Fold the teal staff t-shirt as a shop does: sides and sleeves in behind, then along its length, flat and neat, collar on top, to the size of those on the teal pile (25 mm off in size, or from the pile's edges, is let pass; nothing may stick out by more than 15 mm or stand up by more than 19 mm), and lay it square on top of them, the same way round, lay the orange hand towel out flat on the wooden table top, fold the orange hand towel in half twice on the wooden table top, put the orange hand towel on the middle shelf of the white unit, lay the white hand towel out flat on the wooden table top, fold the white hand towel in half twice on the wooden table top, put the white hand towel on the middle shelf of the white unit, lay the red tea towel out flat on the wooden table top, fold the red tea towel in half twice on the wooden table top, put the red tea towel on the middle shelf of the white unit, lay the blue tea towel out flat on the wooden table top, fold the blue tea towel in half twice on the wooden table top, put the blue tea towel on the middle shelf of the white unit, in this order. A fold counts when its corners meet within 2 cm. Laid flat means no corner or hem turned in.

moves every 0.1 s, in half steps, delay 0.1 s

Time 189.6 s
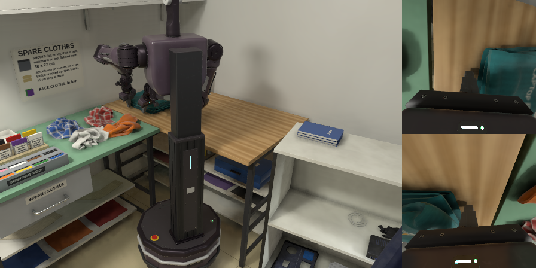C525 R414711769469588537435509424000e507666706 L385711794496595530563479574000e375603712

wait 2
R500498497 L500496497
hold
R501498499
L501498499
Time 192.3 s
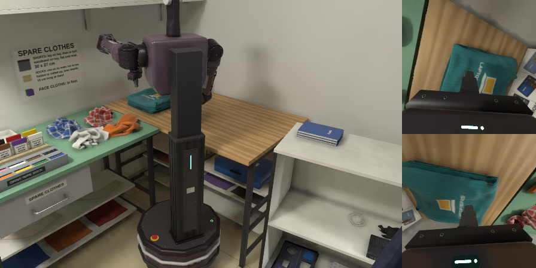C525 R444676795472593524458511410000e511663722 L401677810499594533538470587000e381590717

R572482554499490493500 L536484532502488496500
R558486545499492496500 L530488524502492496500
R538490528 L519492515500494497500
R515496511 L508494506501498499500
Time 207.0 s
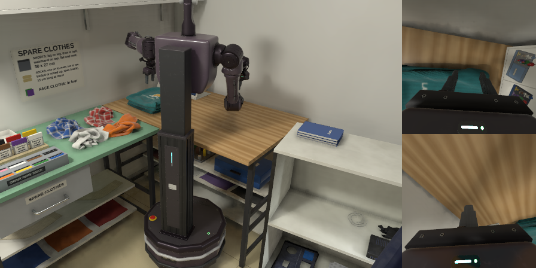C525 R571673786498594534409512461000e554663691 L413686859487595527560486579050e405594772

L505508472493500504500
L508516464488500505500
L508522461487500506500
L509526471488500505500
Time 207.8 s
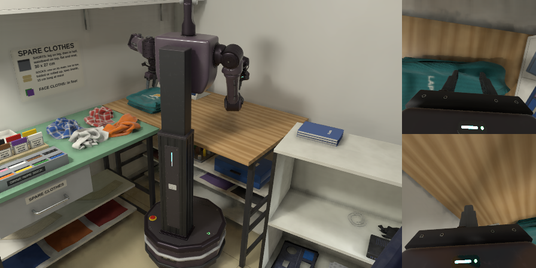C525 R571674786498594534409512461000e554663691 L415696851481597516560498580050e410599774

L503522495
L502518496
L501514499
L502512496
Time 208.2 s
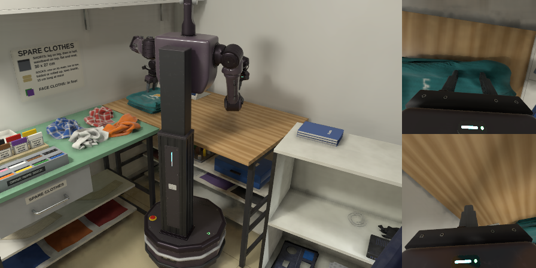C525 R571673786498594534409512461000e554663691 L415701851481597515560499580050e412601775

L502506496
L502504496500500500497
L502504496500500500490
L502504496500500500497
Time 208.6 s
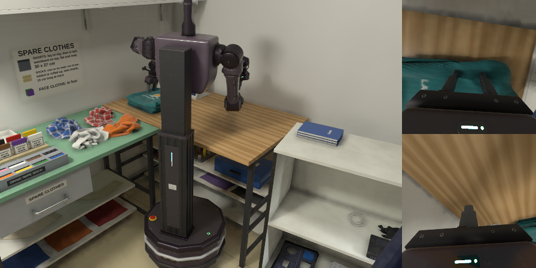C525 R571673786498594534409512461000e554663691 L415702851481597516560499580050e412602775

L500504497500500500504
hold
hold
hold
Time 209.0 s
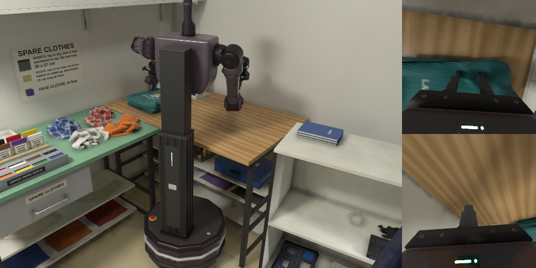C525 R571673786498594534409512461000e554663692 L415702851481597515560499580046e413602775

hold
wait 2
L500496494
L500486494
L499476496
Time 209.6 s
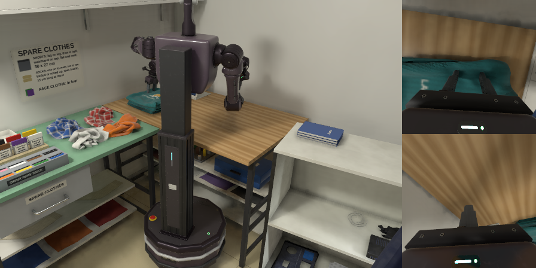C525 R571674786498594534409512461000e554663692 L415701851481597515560499580049e412601775

L499464496
L496458490
L490458482
L480464472
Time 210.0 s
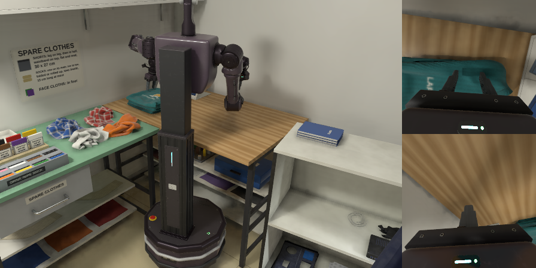C525 R571673786498594534409512461000e554663691 L414695850481597516560499580050e406597773

L472470463
L468480458e456482472
L469492456e460488474
L467498454e461492471
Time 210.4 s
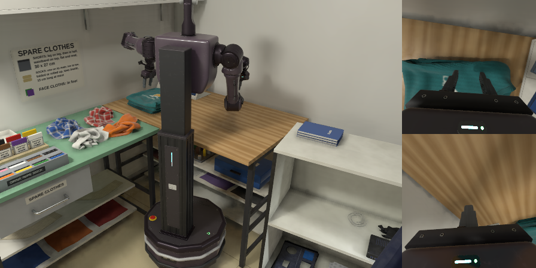C525 R571673786498594534409512461000e554663691 L407689841481597516560499580050e395593766

L467498451
L473496457
L479498468
L490498482
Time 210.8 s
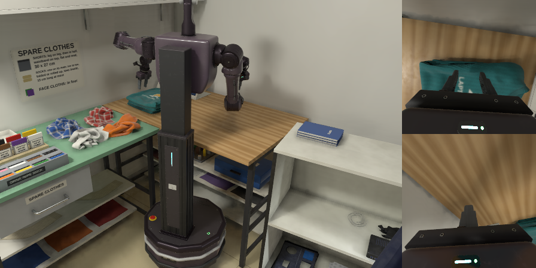C525 R571673786498594534409512461000e554663691 L401689832481597516560499580050e387592759

L498498494
hold
hold
hold
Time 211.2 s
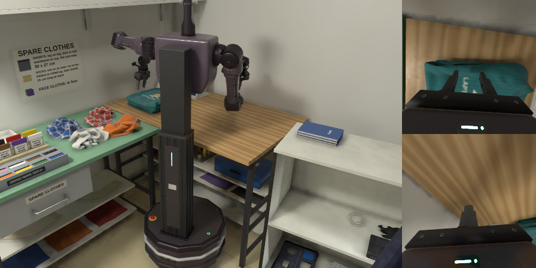C525 R571673786498594534409512461000e554663692 L400690832481597515560499580050e387593758

hold
L499498496
L497498497
hold
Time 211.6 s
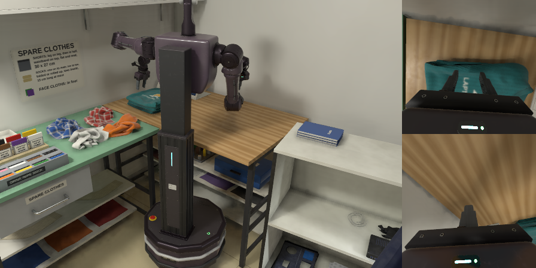C525 R571673786498594534409512461000e554663691 L400690832481597515560499580050e387593758

hold
hold
L494502484500500497503
L485510474499500496506
L483518472497500497500
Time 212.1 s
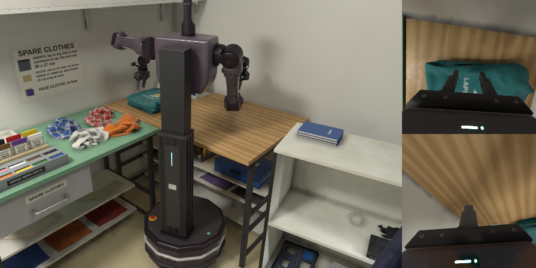C525 R572674786498594534409512461000e554663691 L399690830482597515560499580050e384593756

L489524478497500497500
L494528487
L498530494
L503528497
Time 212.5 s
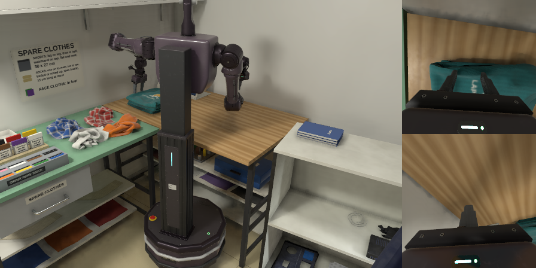C525 R571673786498594534409512461000e554663692 L396696827484598514560499580056e384595755

L502528496
L500522497
L500516497
hold
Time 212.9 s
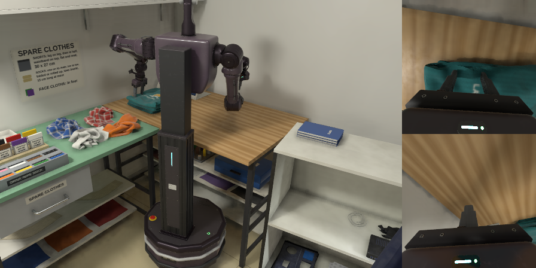C525 R571673786498594534409512461000e554663691 L396702827484598514560499580056e385596757

hold
hold
hold
hold
L500492497
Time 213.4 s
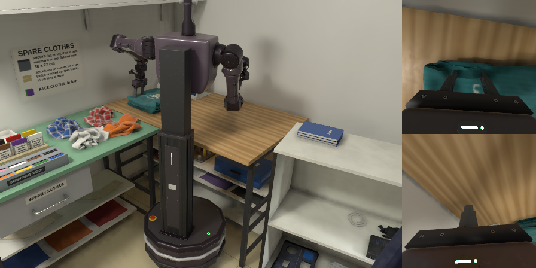C525 R571673786498594534409512461000e554663692 L396702827484598514560499580056e386596757

L500478497
L500468497
L499462493500500500490
L489468472499500499490
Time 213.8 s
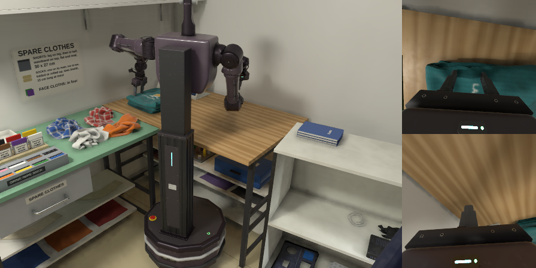C525 R571673786498594534409512461000e554663692 L396698827484598514560499580056e384595755

L475480450497500497473
L462488433497500497500
L458492425497500497472
L471498446
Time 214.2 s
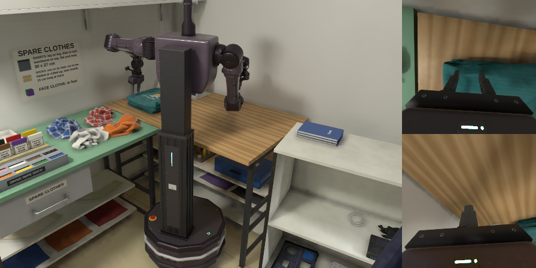C525 R571673786498594534409512461000e554663691 L388694814486598512560499580046e375594742

L489506475499500499500
L499522493
L501534499
L501534499
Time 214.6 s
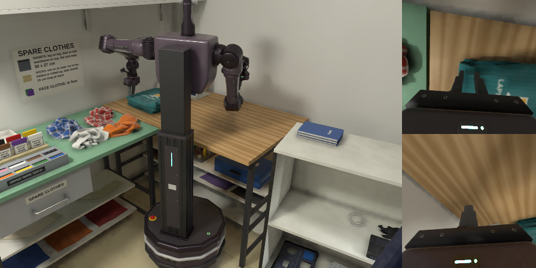C525 R572674786498594534409512461000e554663692 L387698811487598511560499580024e374595741

L499528496
L499514496
hold
hold
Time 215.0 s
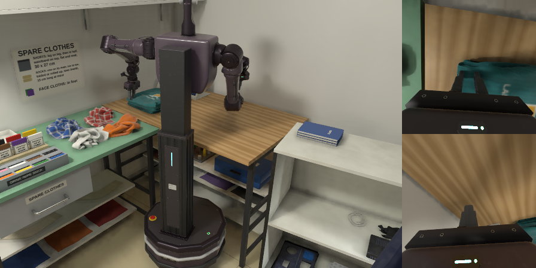C525 R571673786498594534409512461000e554663692 L387702811487598511560499580024e375595742

L501502499
L501500499
L500490497
L500476497
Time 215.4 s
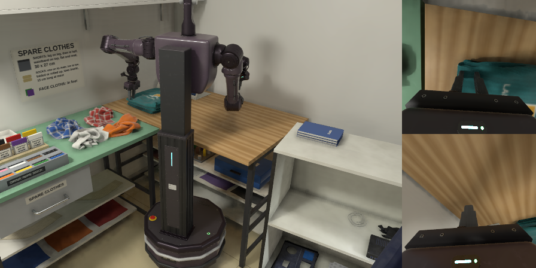C525 R571673786498594534409512461000e554663692 L387702811486598511560499580024e375595742

L501466499
L504460496500500500503
L510466491499500499500
L522476483497500497504
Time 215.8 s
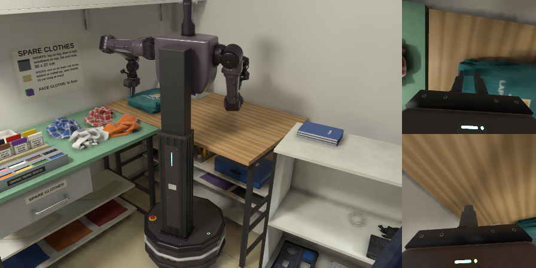C525 R571673786498594534409512461000e554663692 L387694810487599511560499580024e373594739

L543484467496500496500
L561488457496500496500
L553494461496500496500
L534498475496500496500
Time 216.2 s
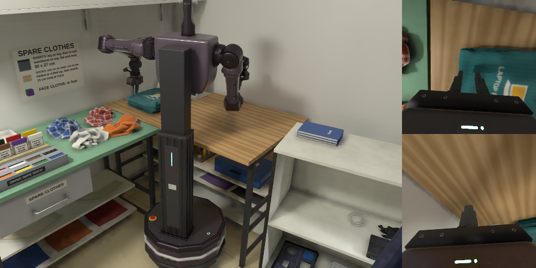C525 R571673786498594534409512461000e554663692 L397692804490599508560499580028e372594737

L515508487
L505520493499500499503
L500532497
L501538499
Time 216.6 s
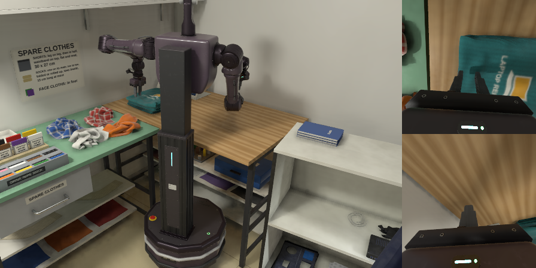C525 R571673786498594534409512461000e554663692 L400695801492599507560500580028e373595739

L500534497
L500526497
L501512499501500499497
L500502497
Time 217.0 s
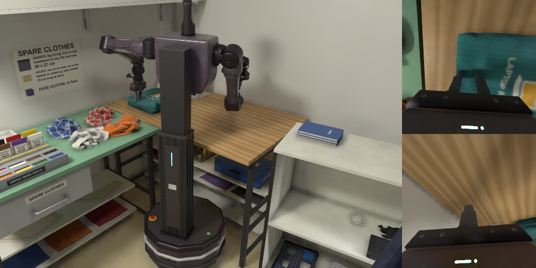C525 R571673786498594534409512461000e554663692 L400703801492599507560499580031e374595741

L502500496500500500509
hold
L501500499
hold
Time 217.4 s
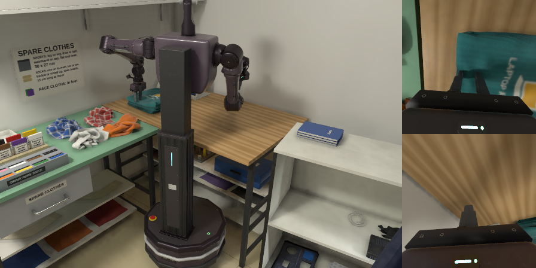C525 R571673786498594534409512461000e554663692 L400703801492599507560500580030e374595741

hold
hold
L501488499
L501476499
L500464497
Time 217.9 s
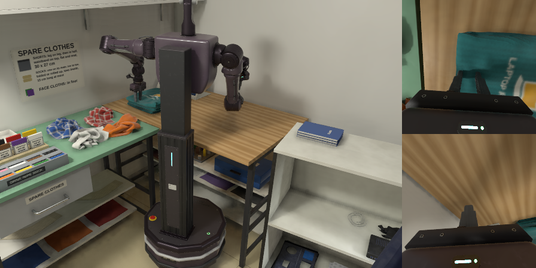C525 R571673786498594534409512461000e554663692 L400701801492599506560500580030e374595740

L502458496500500500497
L505466493
L512480489
L527488476499500499500
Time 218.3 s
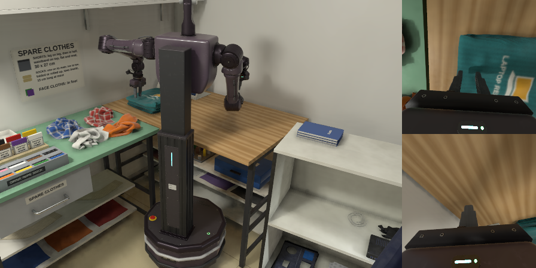C525 R571673786498594534409512461000e554663692 L401694800492599506560500580030e372594738

L542492463499500499495
L557494450499500499500
L567494440
L572494436499500499500
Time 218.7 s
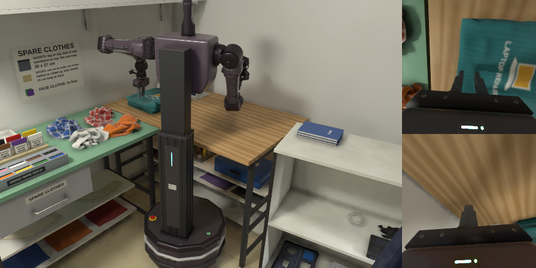C525 R571673786498594534409512461000e554663692 L412692790493600506560499580025e372594736

L572496436497500497496
L564498443497500497500
L554498452
L535498467499500499500
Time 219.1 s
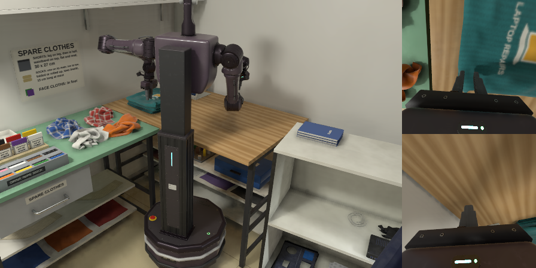C525 R571673786498594534409512461000e554663692 L426692778495600504560500580021e373595739

L520500480497500497500
L509510492
L504522496
L500532497
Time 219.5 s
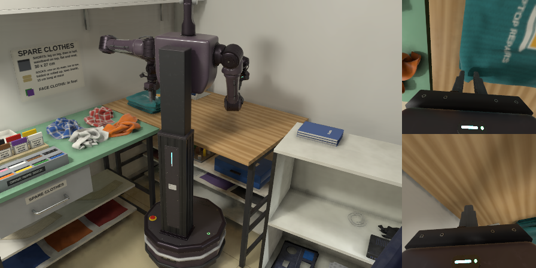C525 R571673786498594534409512461000e554663692 L429694776496600503560500580021e374595740

L500538497
L500534497
L500524497500500500497
L500512497500500500496
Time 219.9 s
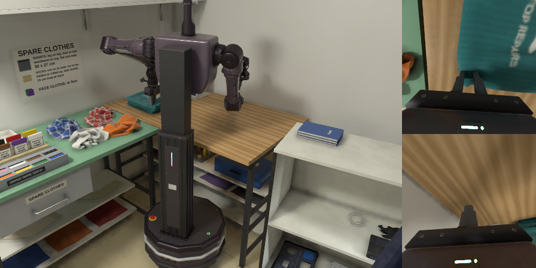C525 R571673786498594534409512461000e554663692 L429701776496600503560500580021e375597743

L500506497501500501509
hold
L499504496500500500500
hold
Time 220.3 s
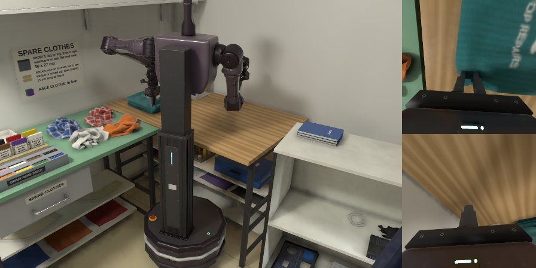C525 R571673786498594534409512461000e554663692 L429702776496600504560500580018e375597743

hold
hold
L499492496
L500478494500500500504
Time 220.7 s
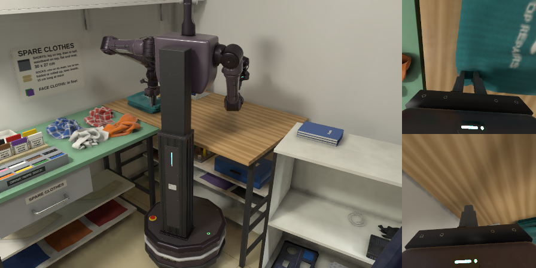C525 R571673786498594534409512461000e554663692 L429702776496600504560499580020e375596742

L502466496
L503458500500500500507
L508460509
L519468521500502500509
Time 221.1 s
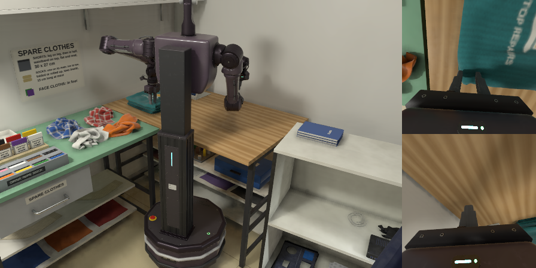C525 R571673786498594534409512461000e554663692 L429694777496600504560499580031e374595740

L533474546e531496553
L548476569501502501509
L556480581
L559488579500502503504
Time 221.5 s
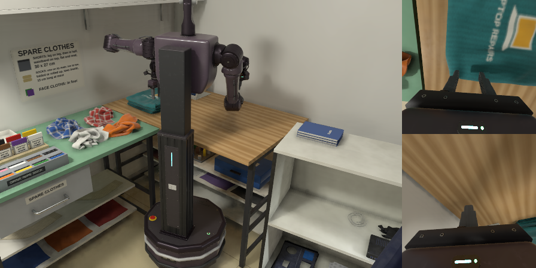C525 R571673786498594534409512461000e554663692 L437689789496600504561499579049e382595753

L557492573
L551496564503500500503
L546502558e558498547
L546506558500500500503
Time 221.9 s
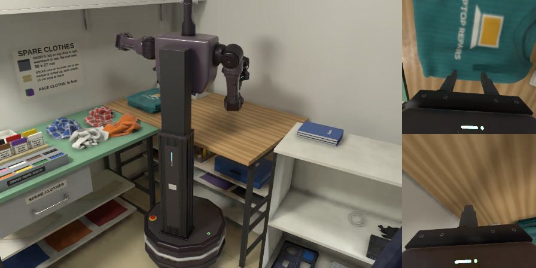C525 R572674786498594534409512461000e554663691 L449689805495600504561500579056e396595766

L547508560
L545512554
L537512542503500500500
L525510528
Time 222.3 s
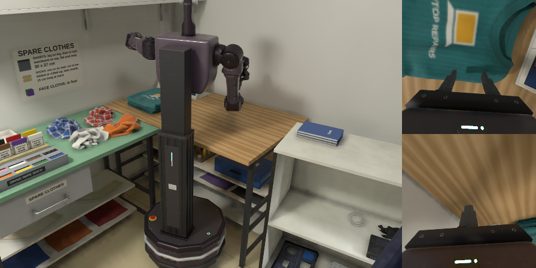C525 R572674786498594534409512461000e554663691 L460692819494600504561500579059e409596774

L513504512
hold
L500498497
hold
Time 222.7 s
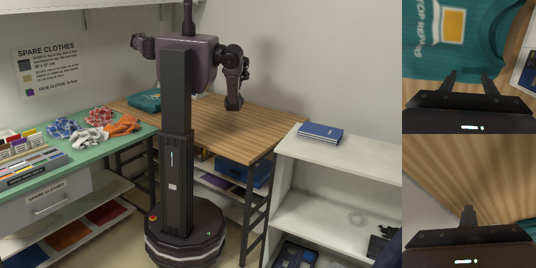C525 R571673786498594534409512461000e554663691 L461692820495600505561500579059e411597775

hold
hold
L501498499
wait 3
L500508497
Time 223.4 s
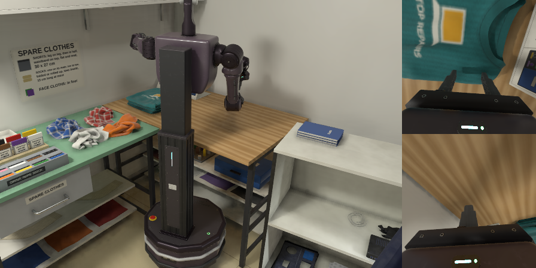C525 R571673786498594534409512461000e554663691 L461693821495600505561500579059e411597775

L499518499
L499526499
L501528499
L503528497
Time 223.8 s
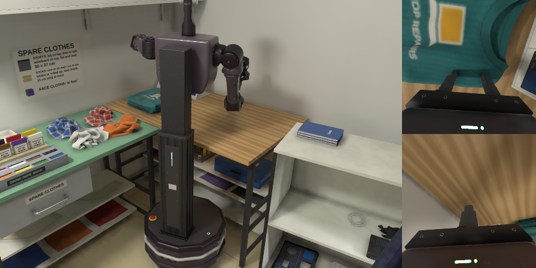C525 R571673786498594534409512461000e554663691 L461698821495600505561500579059e412599775

L500524497
L500518497
L500512497
hold
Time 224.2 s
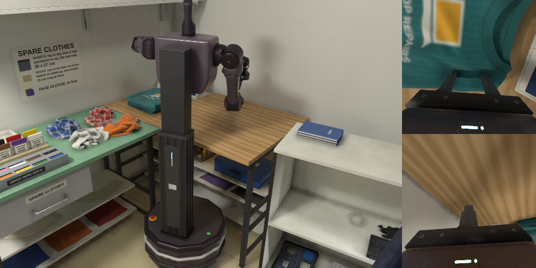C525 R571673786498594534409512461000e554663691 L461702821495600505561499579059e413601775

hold
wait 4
L500502494
L502500493
L505502493
